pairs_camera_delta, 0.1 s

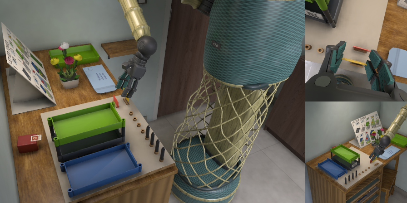R -131 -53 1219, -47 80 37, -45 -58 68, 59. Base. Camera 838, 8 -78 -62

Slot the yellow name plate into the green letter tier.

position x=+0 y=+0 z=-48 rotation rx=+0.1 ry=-0.1 rz=+0.0 grip=-8 | base forward=+0 left=+0 turn_left=+0.0
